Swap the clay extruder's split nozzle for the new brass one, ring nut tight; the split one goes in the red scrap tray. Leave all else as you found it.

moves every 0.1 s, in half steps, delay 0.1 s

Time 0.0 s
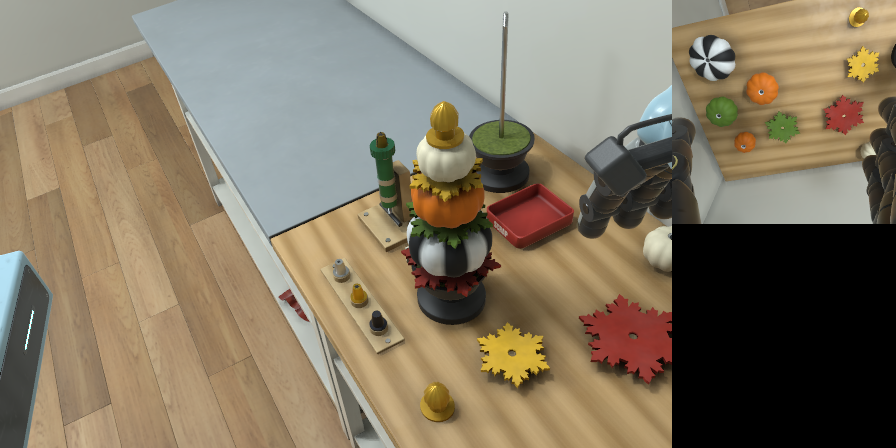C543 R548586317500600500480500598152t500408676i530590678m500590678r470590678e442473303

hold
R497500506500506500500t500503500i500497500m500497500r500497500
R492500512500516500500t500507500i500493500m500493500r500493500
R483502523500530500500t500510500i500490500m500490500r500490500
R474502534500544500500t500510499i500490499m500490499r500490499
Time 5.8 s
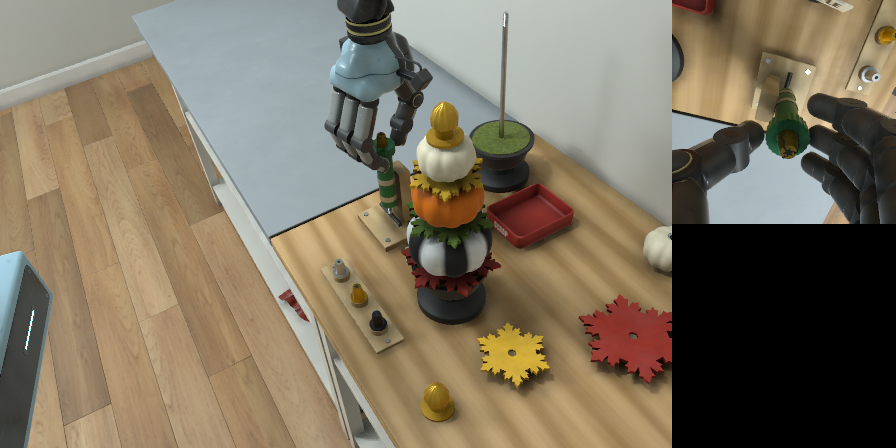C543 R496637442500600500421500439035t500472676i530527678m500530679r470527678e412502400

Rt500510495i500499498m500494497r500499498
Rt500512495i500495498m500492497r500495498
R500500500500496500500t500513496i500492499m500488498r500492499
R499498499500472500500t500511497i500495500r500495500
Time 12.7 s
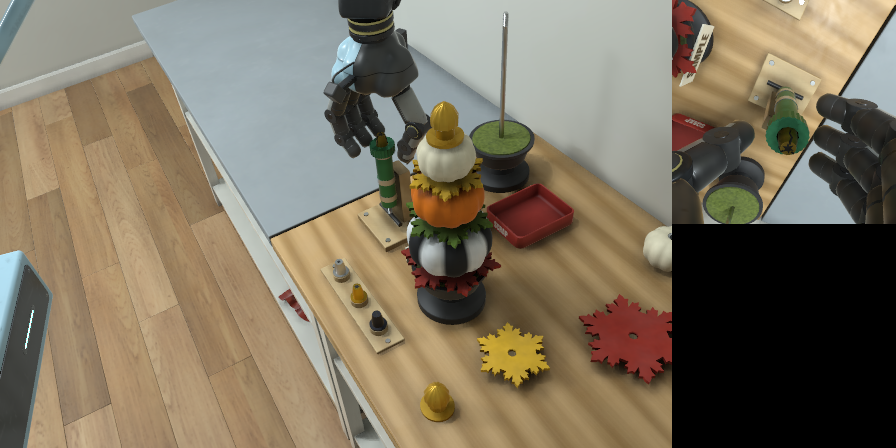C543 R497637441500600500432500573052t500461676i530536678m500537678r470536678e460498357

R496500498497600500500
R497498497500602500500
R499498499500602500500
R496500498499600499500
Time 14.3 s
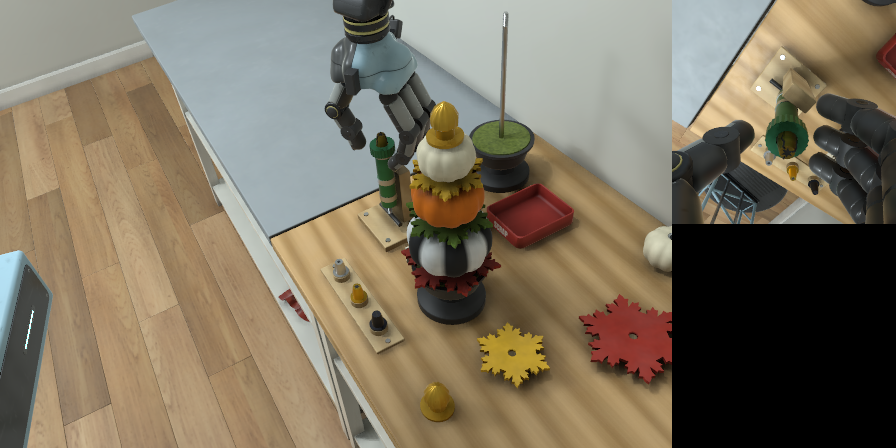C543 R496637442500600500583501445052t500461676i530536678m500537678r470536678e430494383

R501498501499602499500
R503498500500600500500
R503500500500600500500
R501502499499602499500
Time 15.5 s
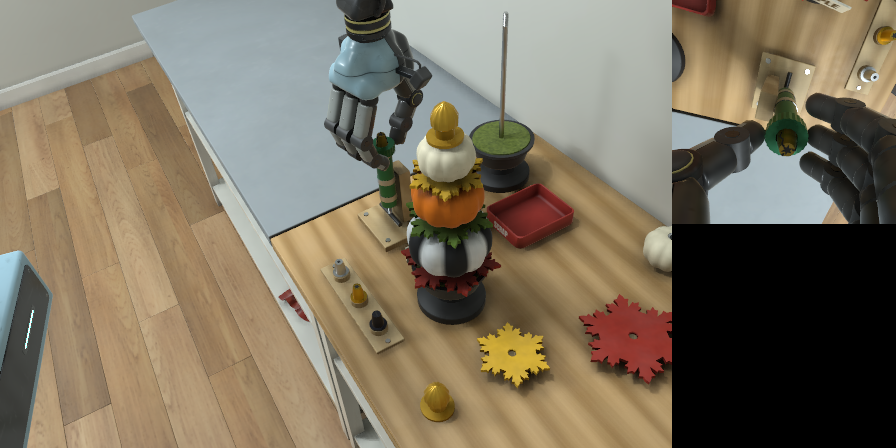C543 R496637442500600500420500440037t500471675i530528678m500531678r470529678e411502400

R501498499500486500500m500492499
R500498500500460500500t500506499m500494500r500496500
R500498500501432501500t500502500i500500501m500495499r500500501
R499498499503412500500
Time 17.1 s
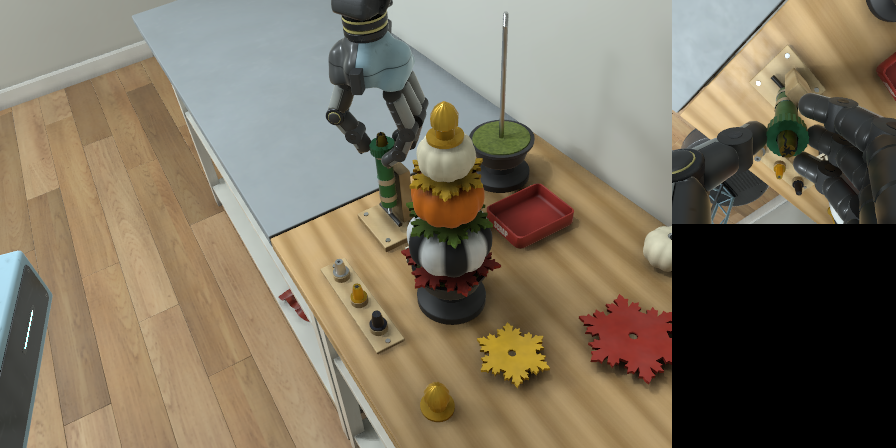C543 R496637442500600500597500475032t500474675i530520677m500530678r470521677e433493380

R501498501501398501500
R501498501501398501500
R501498501501398501500
R501500501501398501500
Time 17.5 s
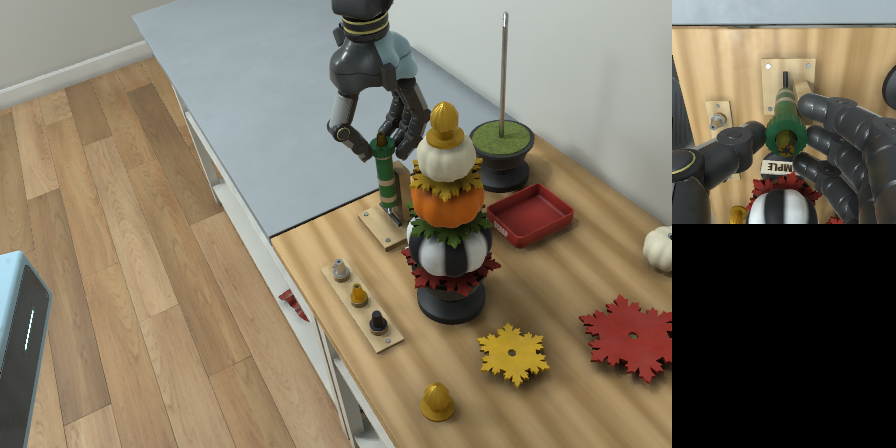C543 R496636441500600500589500546032t500473675i530520677m500529679r470520677e440493373

R501498501501398501500
R501498501501398501500
R501498501501400501500
R501498501501400501500
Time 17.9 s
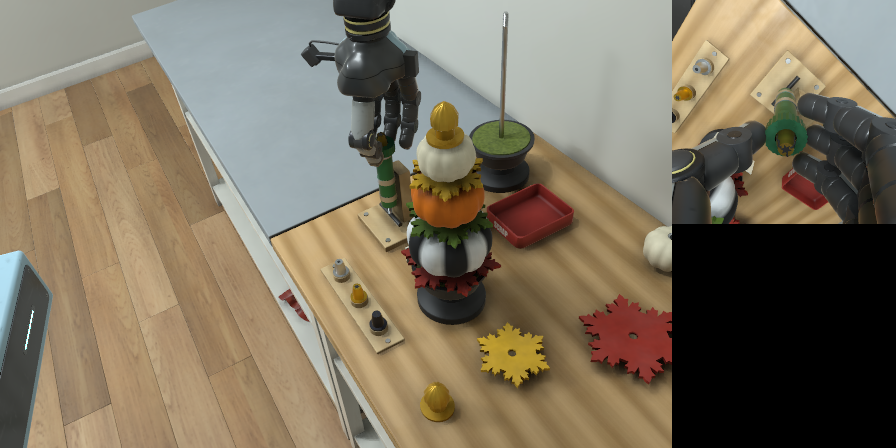C543 R496636441500600500535500594032t500473676i530520677m500529679r470520677e448494367

R500498503500398500500
R500498503500398500500
R500498503501398501500t500510497i500499500r500499500
R501498501501398501500
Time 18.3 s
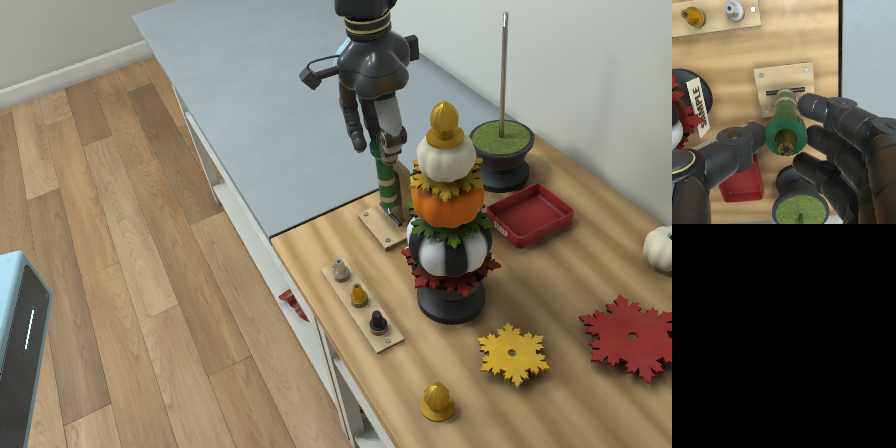C543 R497636441500600500464501593032t500473676i530520677m500529679r470520677e455496361

R501498501501398501500
R500498503500398500500t500510497m500490497
R500498503500400500500
R500498503501402501500
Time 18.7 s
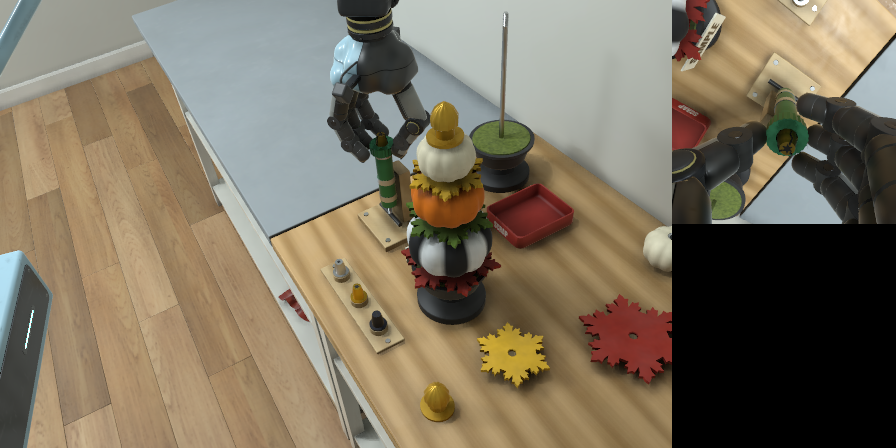C543 R497636441500600500411500545032t500474675i530519677m500529679r470519677e463500354

R500498503501402501500
R499498501503402500500
R499496501501402499500i500499500m500487497r500499500
R499496501500402500500
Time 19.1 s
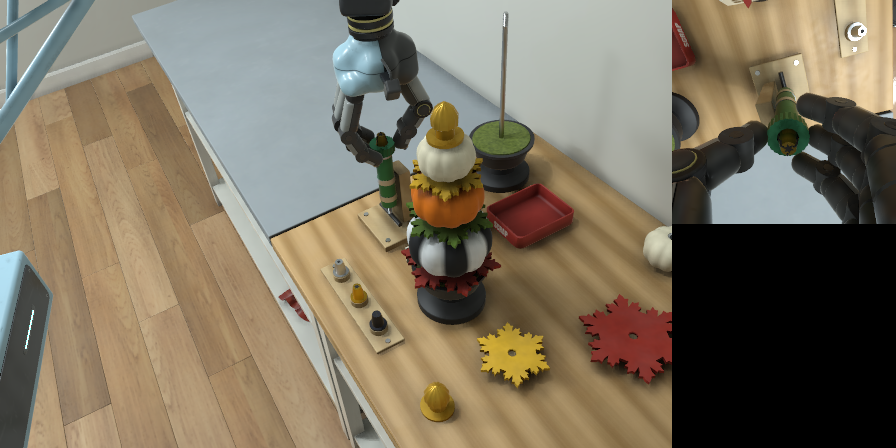C543 R497637442500600500403500477032t500474675i530519677m500530679r470519677e470505349

R499498501500402500500
R500498500500410500500
R499496499500422500500
R500496500500446500500t500504499m500494499
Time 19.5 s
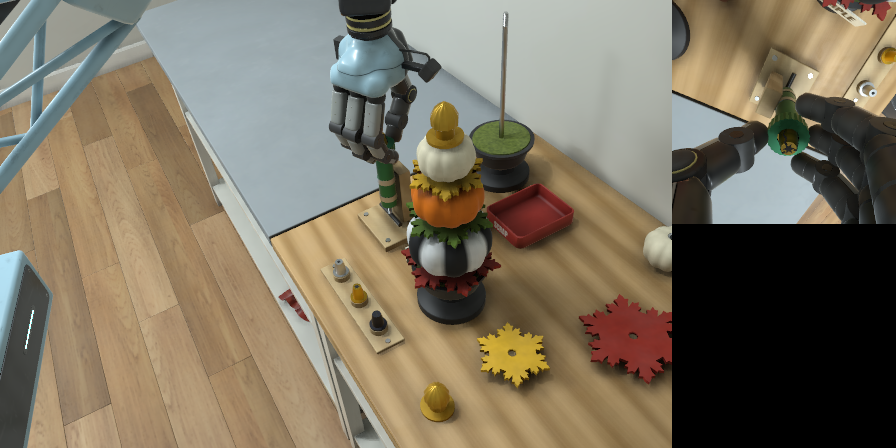C543 R497636442500600500439500420032t500475675i530518677m500530679r470518677e476510344

Rt500499500m500501500
R501498499503498500500i500501500r500501500
Rt500499500
R500500497500502500500t500499500i500502500m500500499r500502500
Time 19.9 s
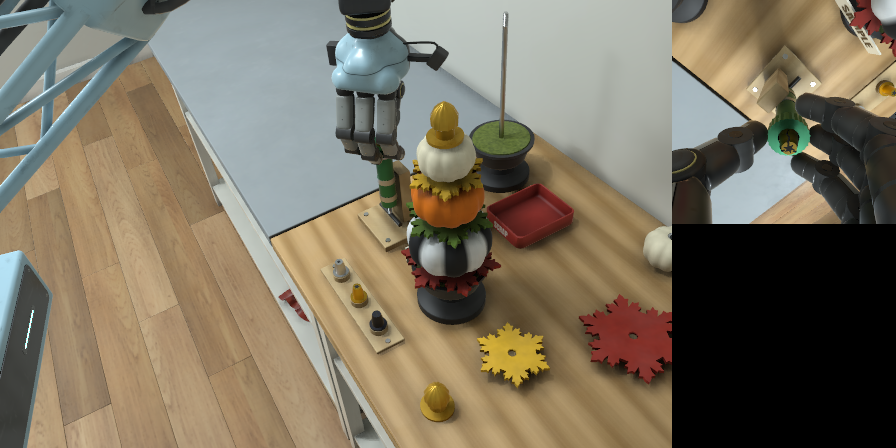C543 R497636442500600500459500409035t500473676i530518677m500532680r470519677e478512342

Rt500498500i500503500m500501500r500503500
Rt500494499i500507500m500505499r500507500
Rt500490500i500513501m500507499r500513501
Rt500490500i500514501m500507499r500514501
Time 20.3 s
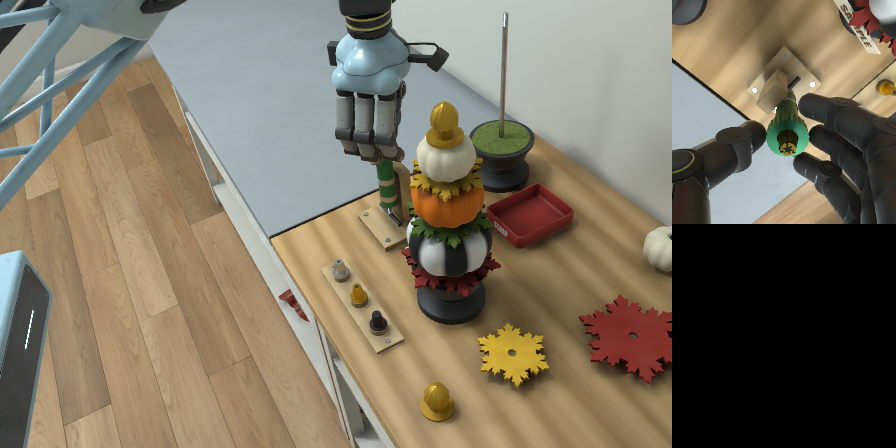C543 R497636442500600500459500409039t500471676i530522677m500533679r470522677e478512342

Rm500503500
Ri500506501
Rm500498500
R500498500500506500500r500502500
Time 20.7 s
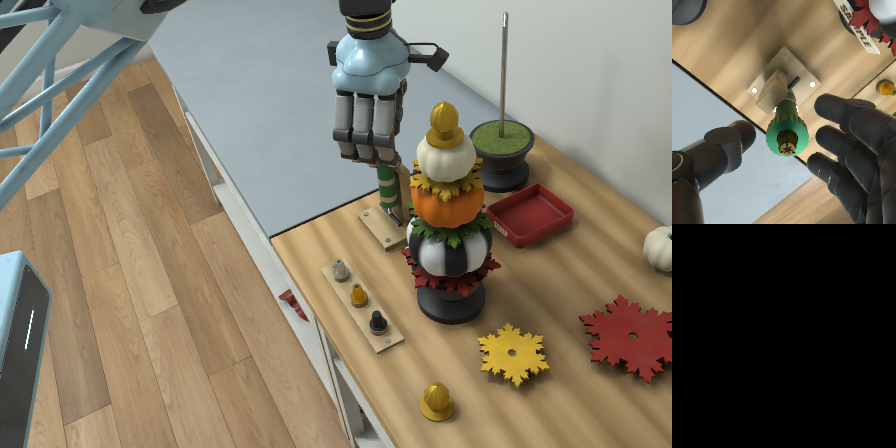C543 R497636442500600500459500409053t500462675i530535678m500539678r470535678e478512342

R500498500500528500500e497496503
R500500500500554500500m500498500
R500500500500576500500m500499500
R500500500500590500500
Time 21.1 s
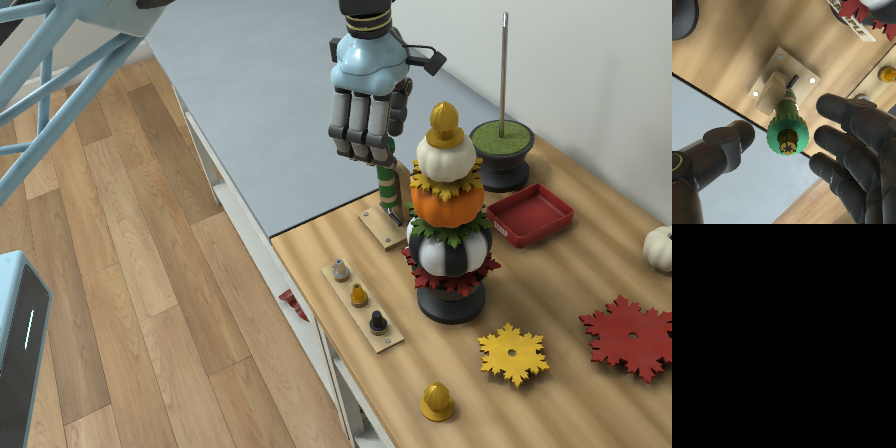C543 R497636442500600500442500418052t500462675i530536678m500537678r470536678e477511343

R500498500500596500500
R500500497499596501500
R500500497499596501500
R500500497500598500500
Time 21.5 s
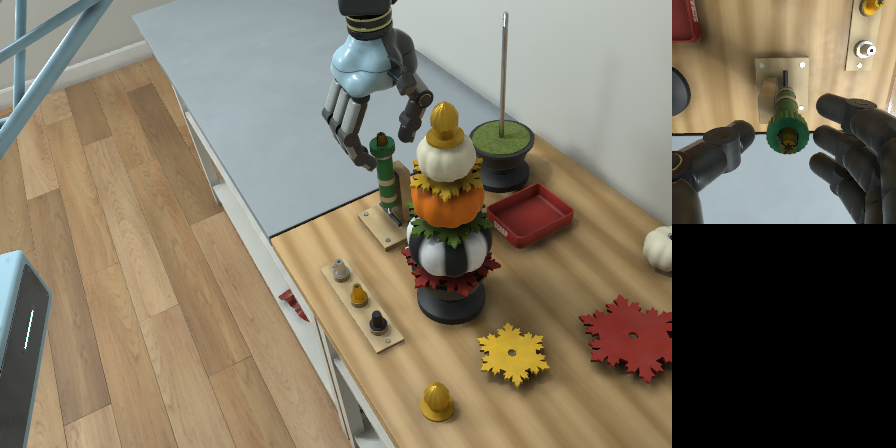C543 R497636442500600500404500471052t500462675i530536678m500537678r470537678e470505348

R500498497499600499500
R497498497499602499500
R499498499500602500500
R499500499500602500500
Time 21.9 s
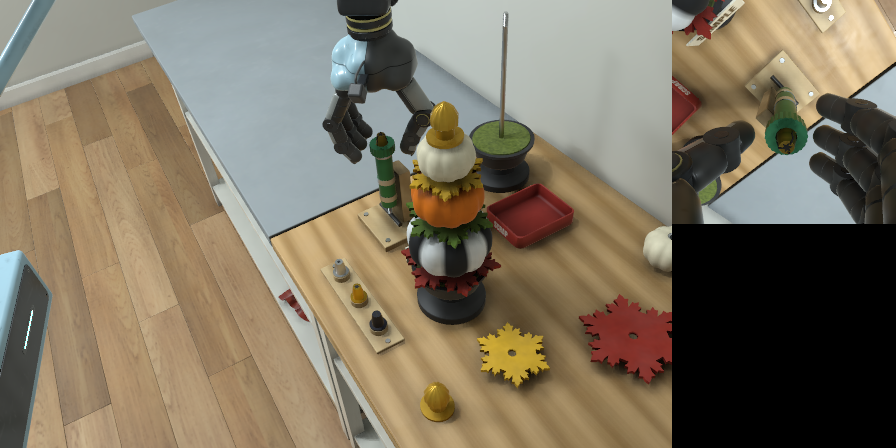C543 R497636441500600500409500541052t500462675i530536678m500537678r470537678e463500354

R499500499499600501500
R497500500499600501500
R499500499499602499500
R499498499499602499500
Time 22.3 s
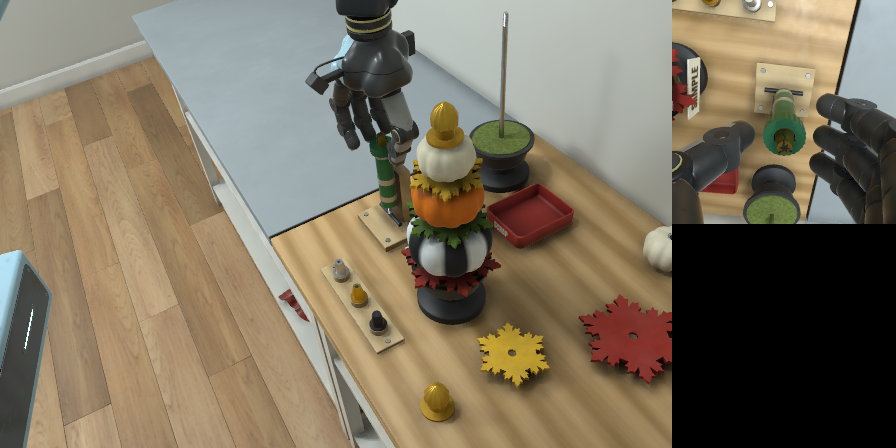C543 R496636441499600500459500591052t500462675i530536678m500537678r470537678e456496360

R497498500500600500500
R497500500500600500500
R497500500500602500500
R497500500497602500500
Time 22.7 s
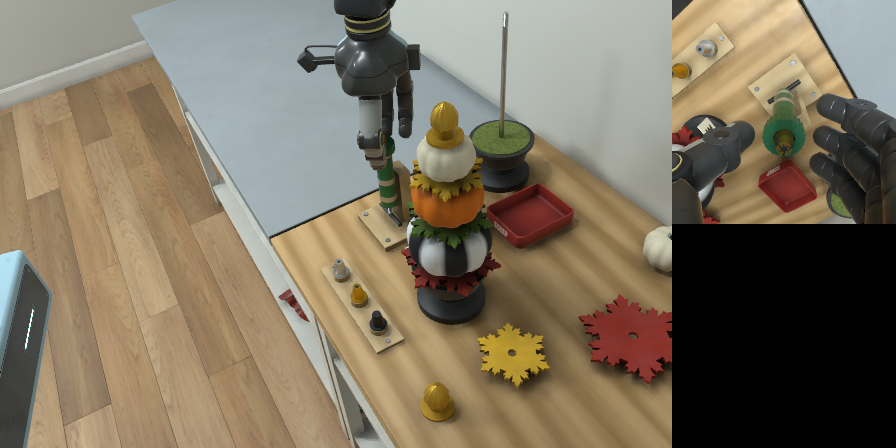C543 R496636441500600500531500595052t500462675i530536678m500537678r470537678e448494366

R497500500497600500500
R499500501500600500500
R499498501500600500500
R500500500499602499500
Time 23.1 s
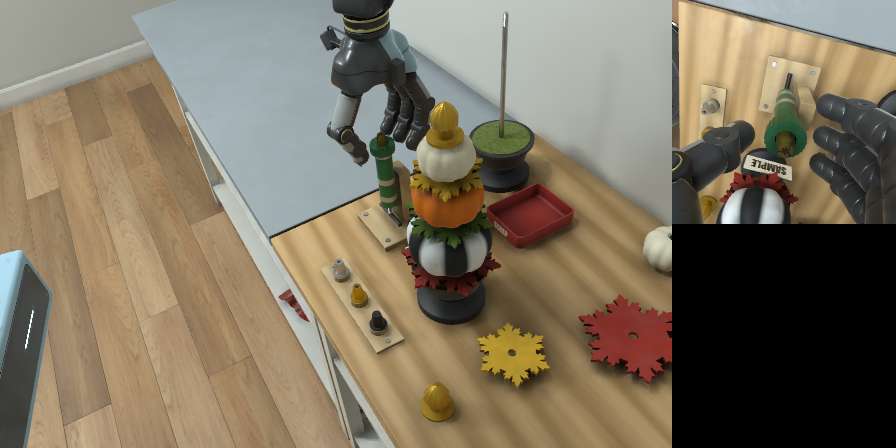C543 R496636442500600500586500551052t500462675i530536678m500537678r470537678e441493373

R500500503499602499500
R499500501499600499500
R500500500499600499500
R501500501499600499500
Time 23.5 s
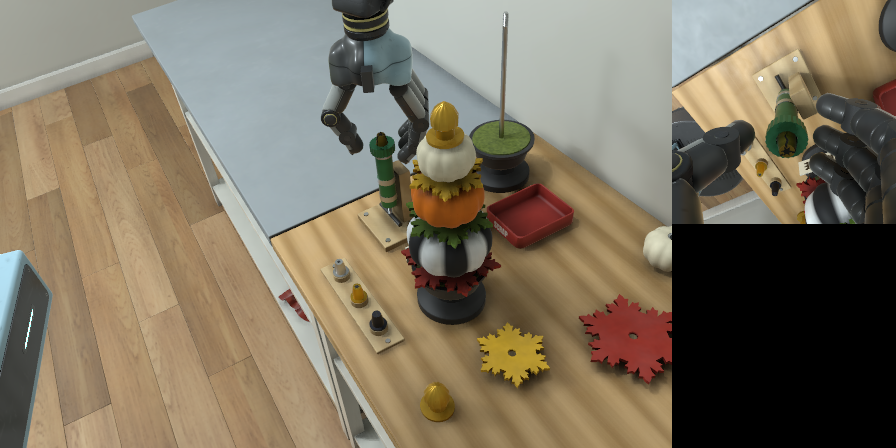C543 R496636442500600500598500480052t500462675i530536678m500537678r470537678e433493379

R500500503500602500500
R501500501500602500500
R503500500499602499500
R503498500499600499500
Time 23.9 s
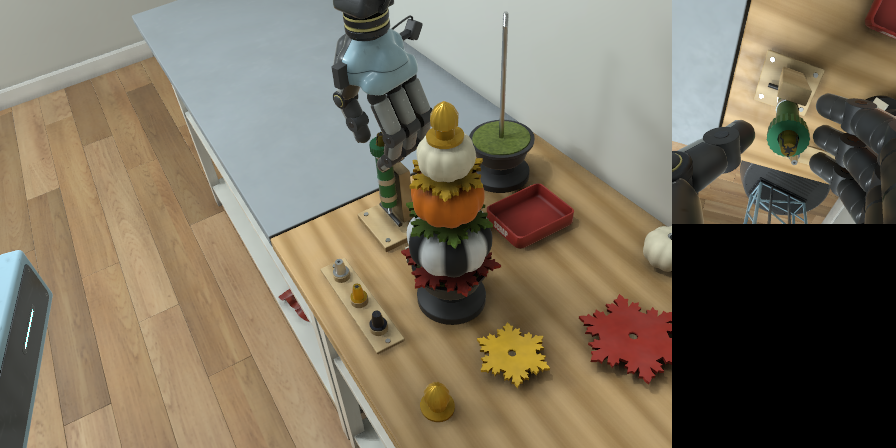C543 R496636442499600500560501420052t500462675i530536678m500537678r470537678e427494386

R500500500499600499500
R501500499499600499500
R501500499499602499500t500503501i500496500m500496500r500497501
R503498500499602499500t500506501i500493500m500492500r500494501
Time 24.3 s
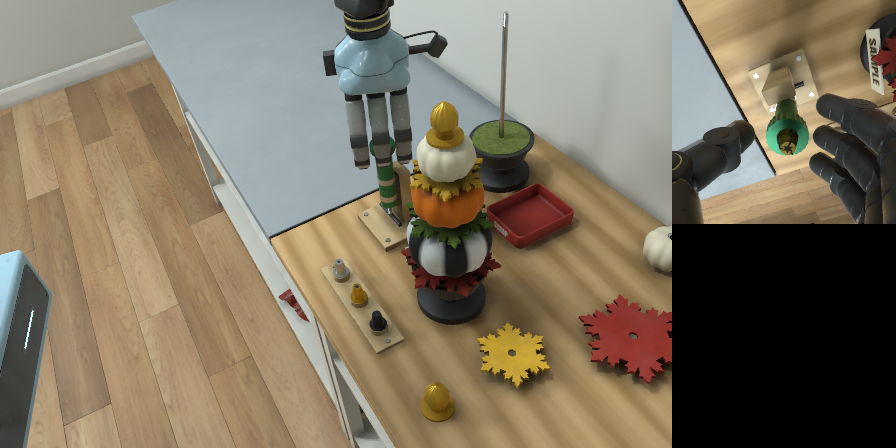C543 R496636442500600500492500400052t500462675i530536678m500537678r470537678e419497392

R501500499499598499500t500510500i500490500m500490500r500490500
R501500499500586500500t500511500i500489500m500489500r500489500
R500500500500566500500t500506500i500495500m500500499r500494500
R501500499500536500500t500505500i500495500m500500499r500494500e481514518
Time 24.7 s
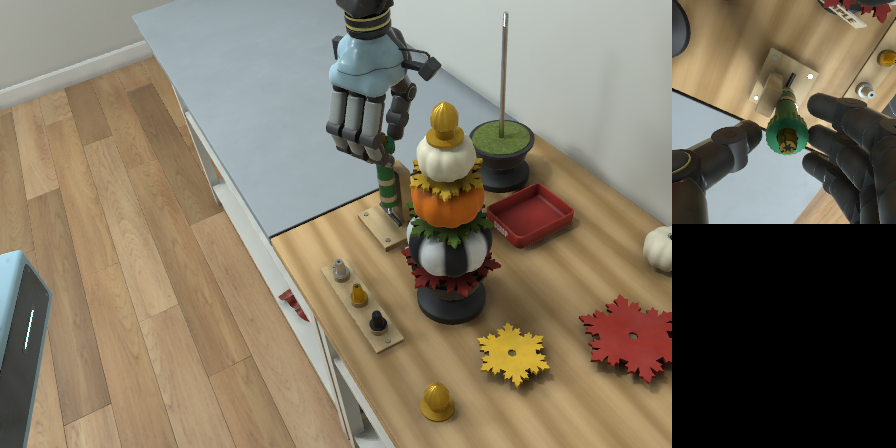C543 R496636442500600500430500428037t500470676i530527678m500530679r470528678e413500398

Rt500502499i500499499m500495498r500499499
Rt500506498i500497499m500492499r500498499
R500498500500490500500t500509496i500496498m500490498r500497498
R500500500500466500500t500510497m500490498r500496499e501498499
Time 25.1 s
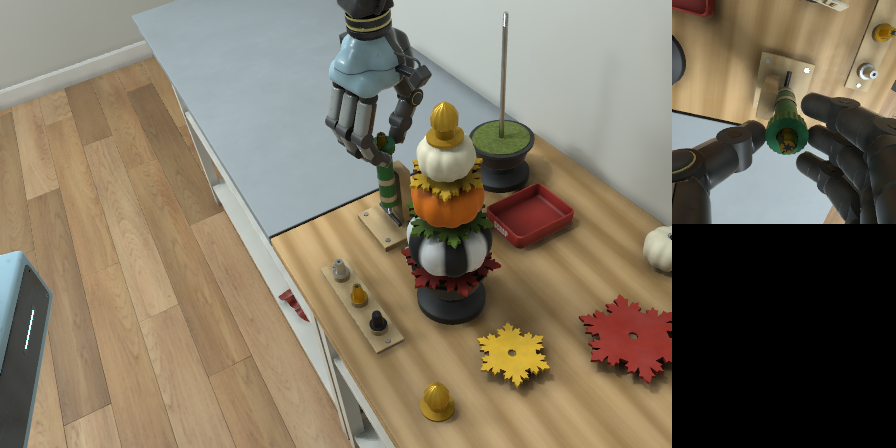C543 R497636442500600500420500440034t500472676i530523678m500530678r470524678e410502401

R500500500500440500500i500497499
R497498500500416500500
R497498500500404500500m500489498
R499498499501400501500t500509497i500499500r500499500
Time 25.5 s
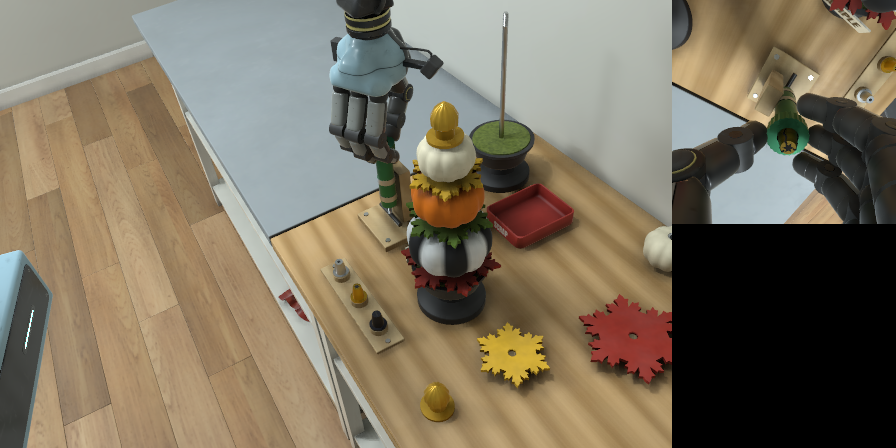C543 R496636442500600500448500415033t500474675i530519676m500530679r470520677e413501399

R499498499501398501500
R500498500501398501500
R499498499503398500500
R500498500503400500500
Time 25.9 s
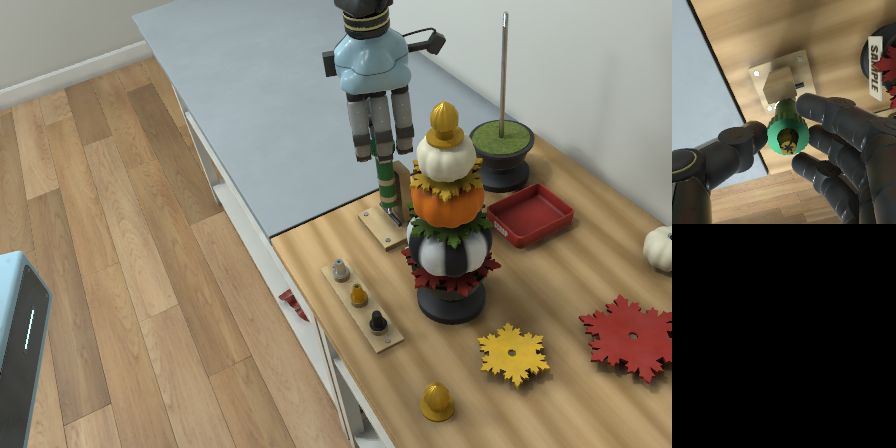C543 R496636442500600499517499402033t500474675i530518676m500530679r470519677e420497392

R501498499503400500500
R501498499501398501500
R501498499501398501500
R501498499501398501500
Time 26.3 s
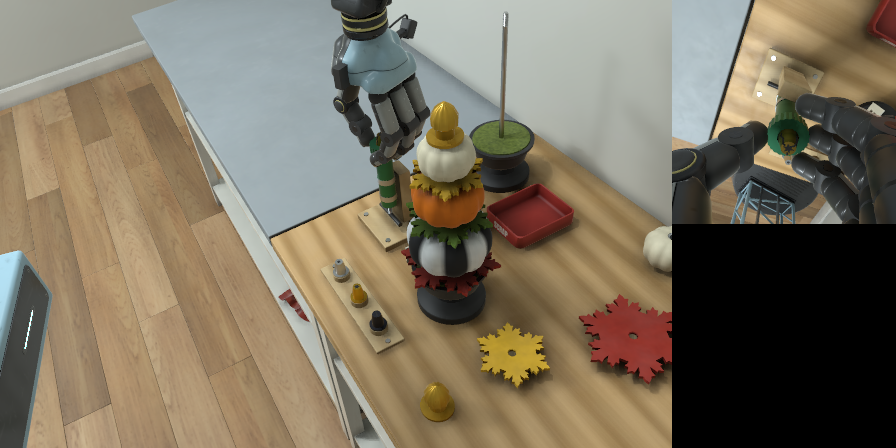C543 R495636442500600500578500438033t500474675i530518676m500530679r470519677e426494385

R503498500501400501500
R501498501501400501500
R501498501501398501500
R503498500501398501500
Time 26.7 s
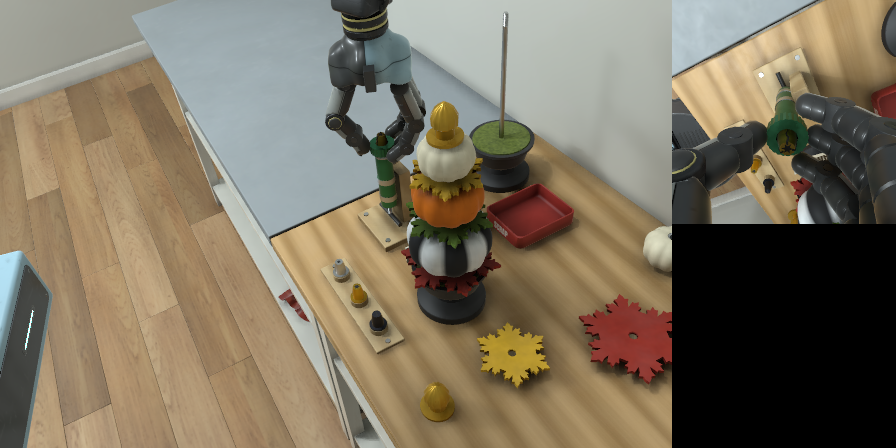C543 R496636441500600499600500505033t500474675i530518676m500530679r470519677e433493379

R503498500501398501500
R501498501501400501500
R501498501501400501500
R501498501501398501500
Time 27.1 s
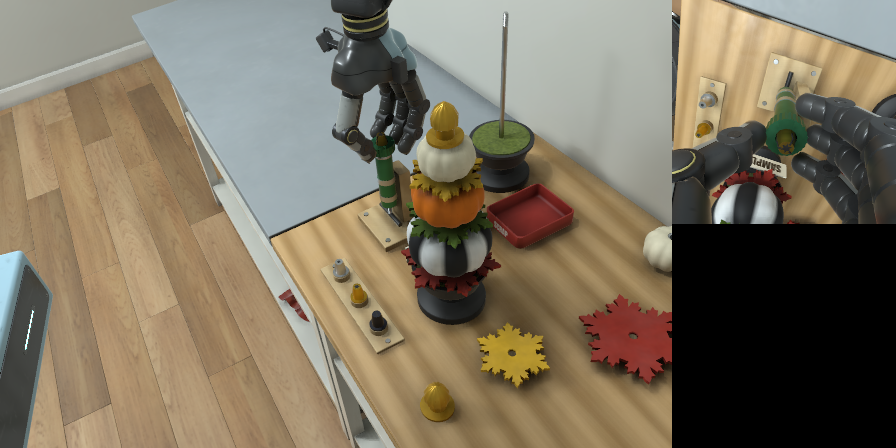C543 R496636441501600500571500570033t500473676i530518676m500529679r470519677e441493372

R501498501501398501500
R501498501501398501500
R501498501501400501500
R501498501501400501500
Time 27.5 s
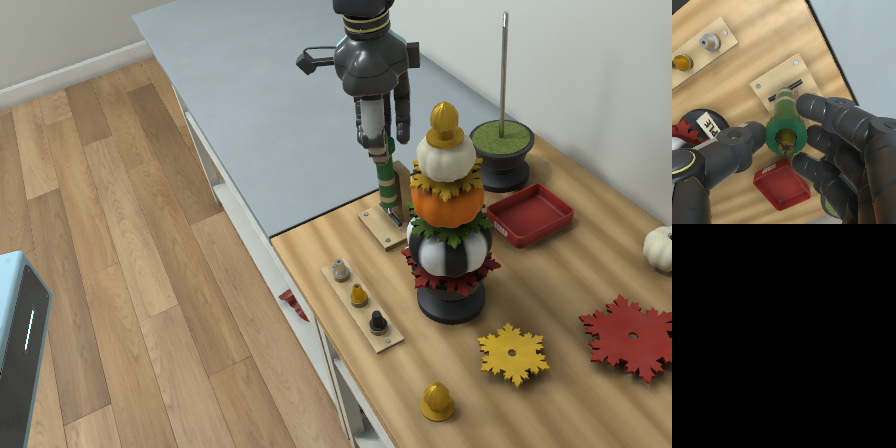C543 R496636441500600500497500600033t500473676i530518676m500529679r470519677e450494364

R501498501500400500500
R500498503500398500500
R500498503500398500500
R500498503501398501500
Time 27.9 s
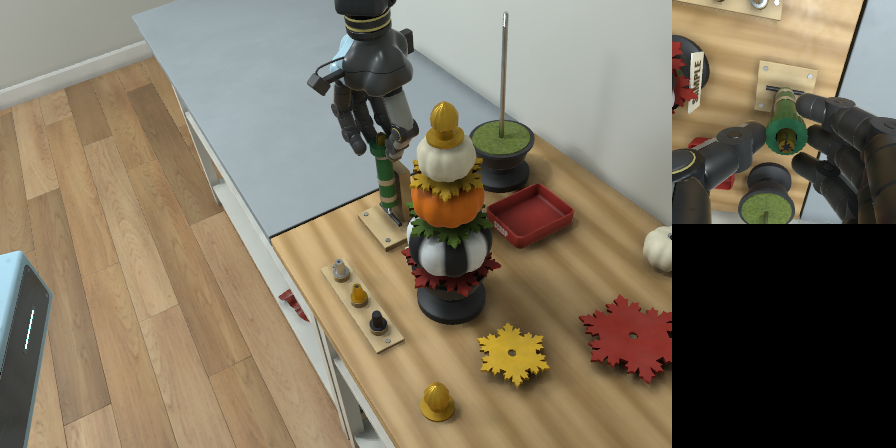C543 R497636441500600500439500579033t500473676i530518676m500529679r470519677e456496359

R500496503500398500500
R500498503500400500500
R500496503500400500500
R499498501501400501500
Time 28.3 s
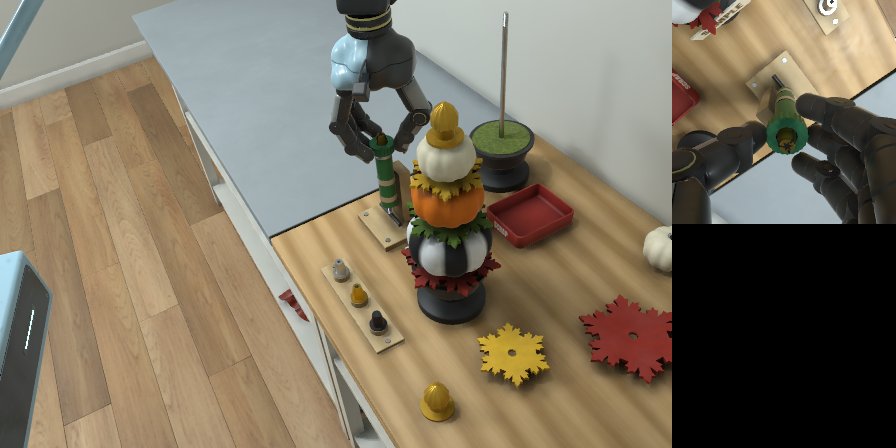C543 R497636441500600500402500518033t500473676i530518676m500530679r470519677e463500353

R499500501501398501500
R500500500500400500500
R500500500500402500500
R499498501500410500500m500487497
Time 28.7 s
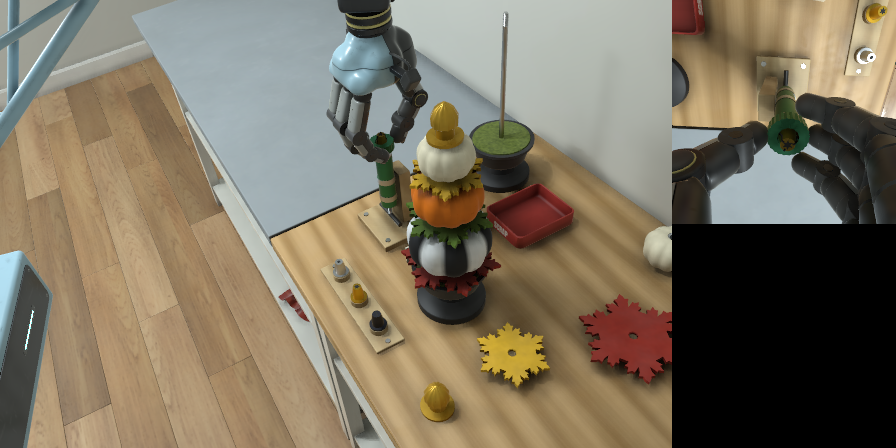C543 R497635442500600500414500449033t500474675i530518676m500531679r470519677e470505348

R500496500500422500500e532530473
R500492500500444500500
R500490497501468501500
R499490501501486501500
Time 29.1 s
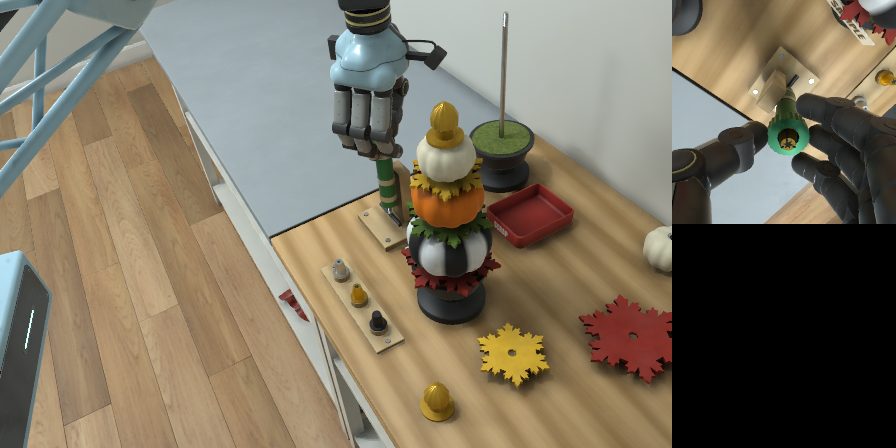C543 R497634442500600499454500411033t500474675i530518676m500531679r470519677e476511343

hold
R500500500
hold
hold
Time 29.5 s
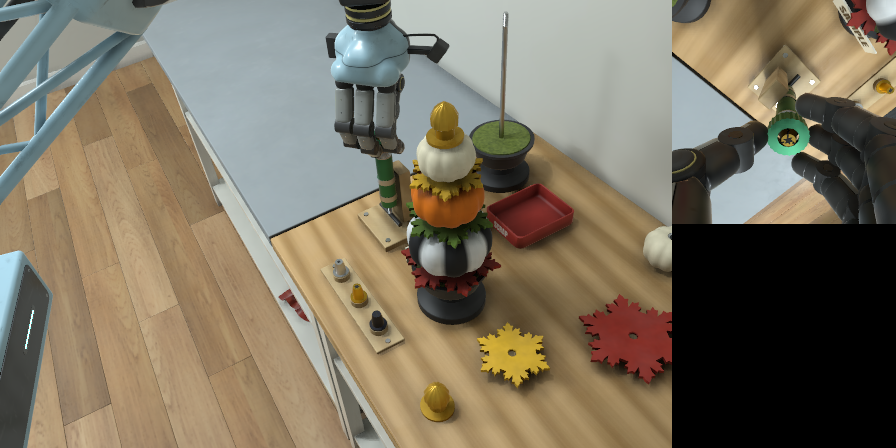C543 R496633442499600500460500408033t500474675i530518676m500531679r470519677e477511342

R501492499
R501480499
R501462499
R499444499
R486448499500504500500
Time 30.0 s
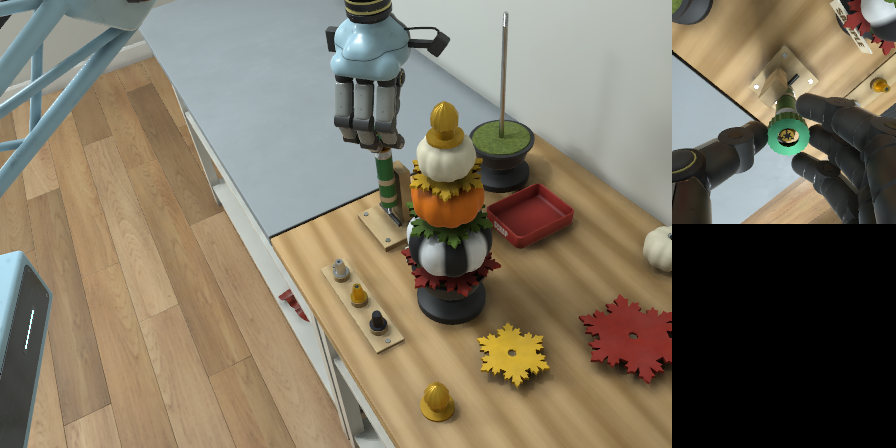C543 R497630442499600500460500408033t500474675i530518676m500531679r470519677e476509341

R466468501500510500500
R446502500499518499500
R429532500500524500500
R417562498500532500500
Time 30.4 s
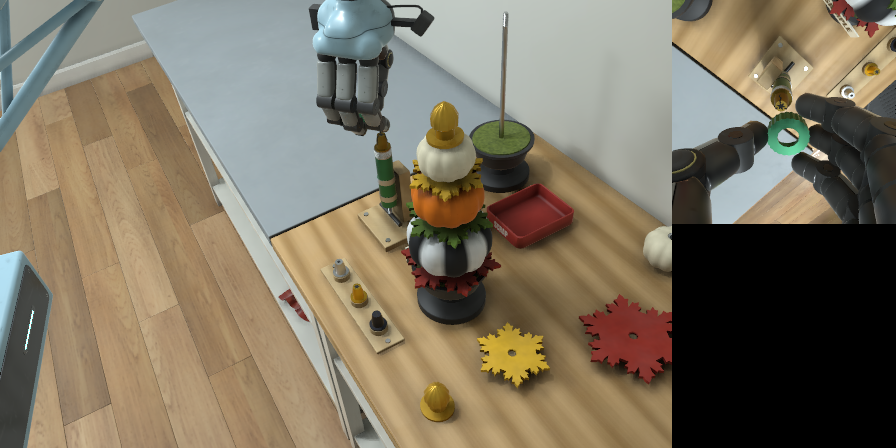C543 R491623442500600500454500411033t500474675i530518676m500531679r470519677e471503340

R414584492500542500500
R417600489499550501500
R427610483499556501500
R440612479500558500500
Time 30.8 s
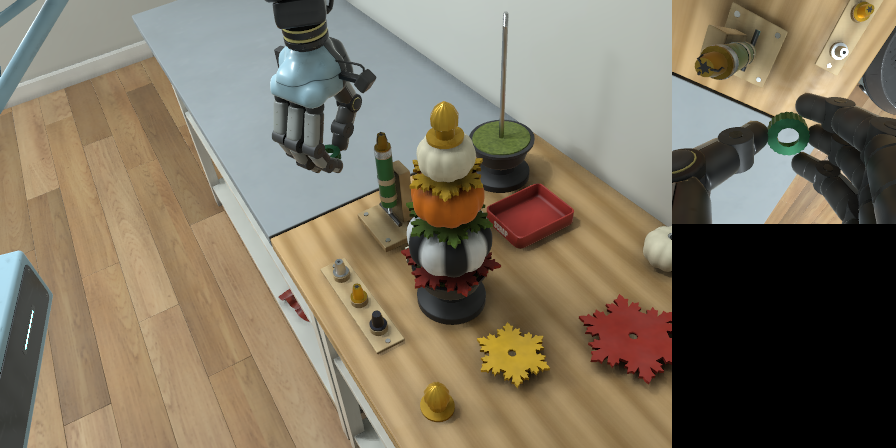C543 R474639441500600500430500428033t500474675i530518676m500531679r470519677e467501348

R451612477500562500500
R463600477500558500500
R475586479500548500500
R484562485500534500500
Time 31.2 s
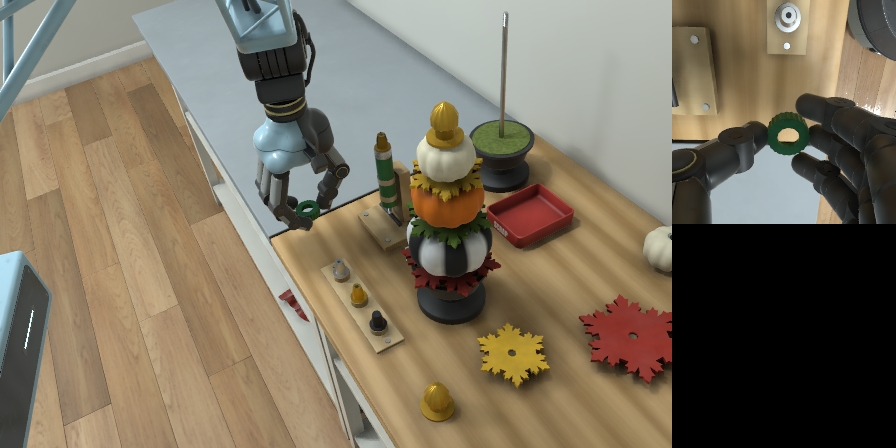C543 R464662436500600499407499463033t500474675i530518676m500531679r470519677e463505362

R491542490500522500500
R495522494501512499500
R497508497
hold
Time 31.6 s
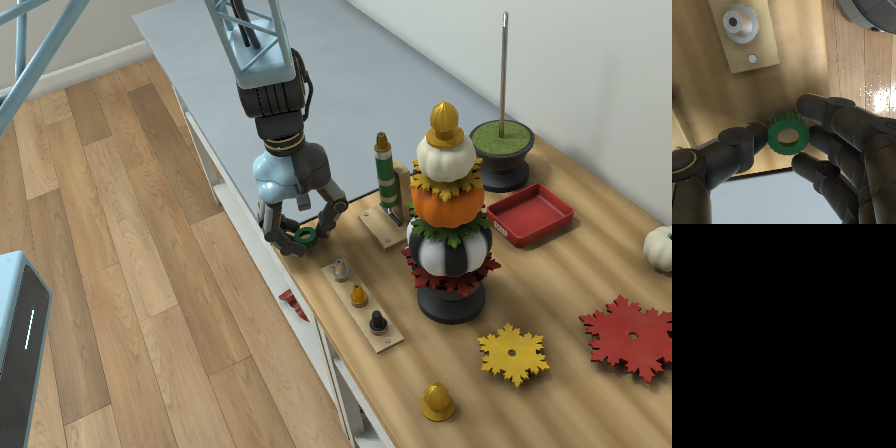C543 R461672434500600500402500481033t500474675i530518676m500531679r470519677e462509368

hold
hold
R500502500
R500508500
R500512500t500508498m500486496
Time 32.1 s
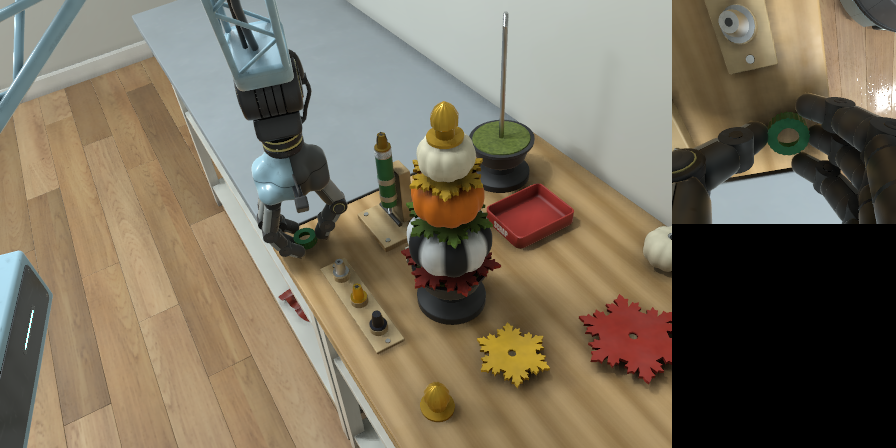C543 R461672434500600500402500481033t500474675i530518676m500531679r470519677e462508368

R500512500
R500512500
R499512499
R499508499
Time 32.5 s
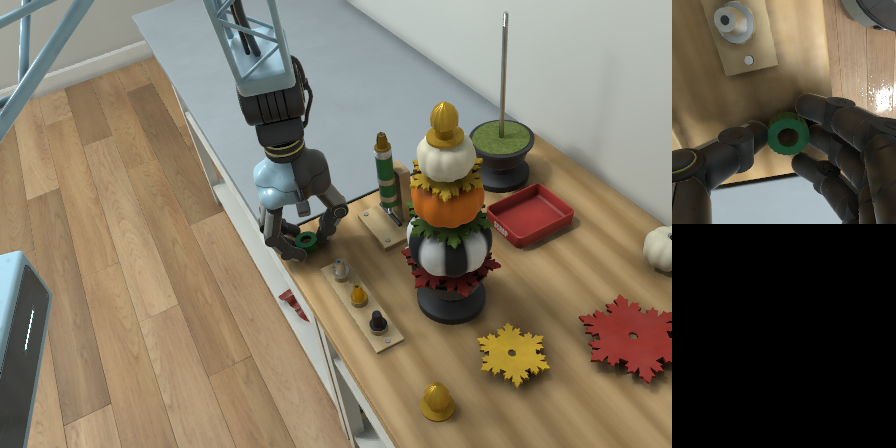C543 R461675434500600500402500481033t500474675i530518676m500530679r470519677e462510370

R500498500m500488497
hold
hold
hold
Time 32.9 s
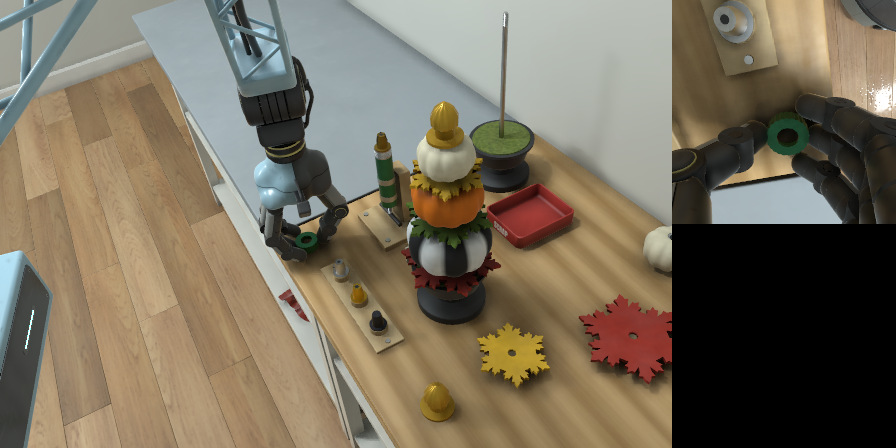C543 R461675434500600500402500481033t500474675i530518676m500530679r470519677e462510370

hold
hold
R500500497500502500500t500504499m500493498
R501500499500504500500t500499500m500499500
R500500500500504500500i500501500m500501500r500501500
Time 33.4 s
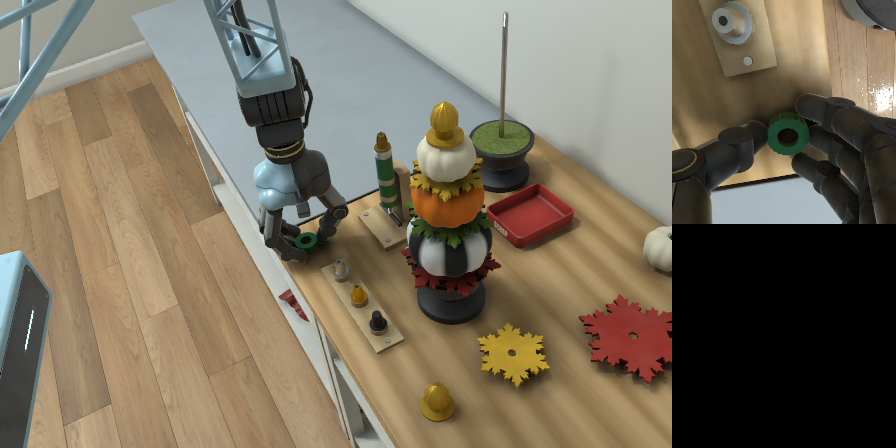C543 R461675434500600500402500482033t500474676i530518676m500531679r470519677e462510370

Rt500499500
Rt500499500i500502500m500501500r500502500
Rt500499500i500502500m500501500r500502500
Rt500495500i500506500m500505500r500506500
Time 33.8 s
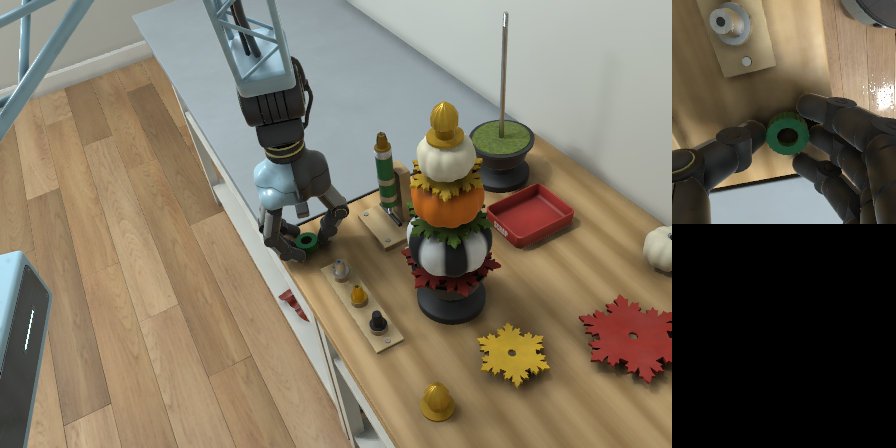C543 R461675434500600500401500483037t500472676i530519676m500532679r470520677e462510370

R500498500t500491500i500512501m500509499r500512501
R500488500t500492500i500512501m500509499r500512501
R500476500t500495500i500509501m500504499
R501456499500502500500i500505501m500498500
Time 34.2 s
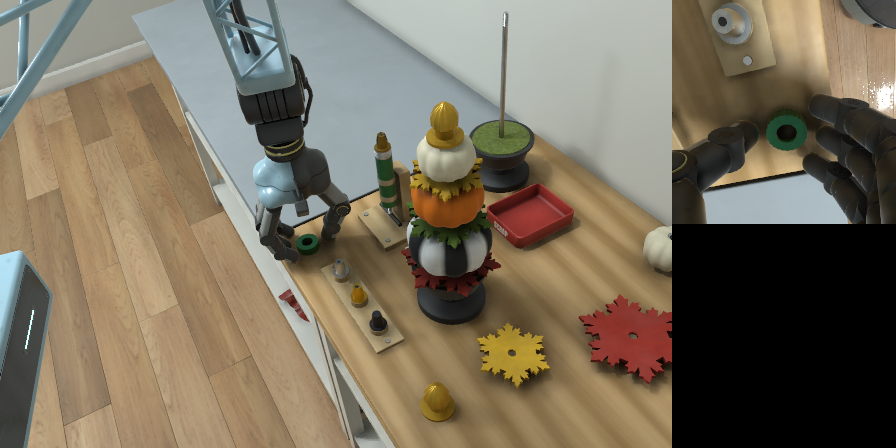C543 R461673434500600500401500483052t500464676i530530677m500540678r470531677e462510370

R506436497500506500500t500502500i500499501m500498500r500499501
R516414496500518503500t500505500i500496501m500495500r500495501
R527400494501530504500m500493500r500496500
R541392495501540504500t500505500i500495500m500490500r500494500
